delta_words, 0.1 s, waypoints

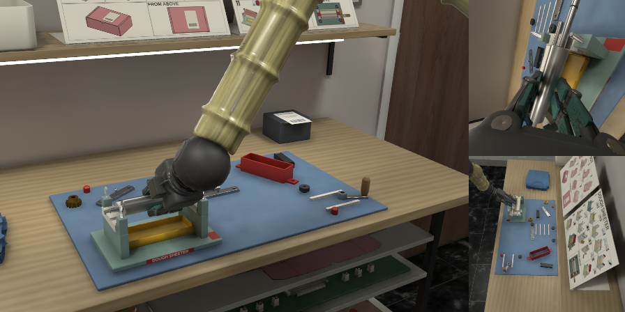R -132 445 896, -39 61 68, 30 79 -53, 29. Base. Camera 562, 1 37 93, 100 -3 0

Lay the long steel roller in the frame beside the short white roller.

R left 1 down 5 away 1 tipaway 0 close 9 B500500500
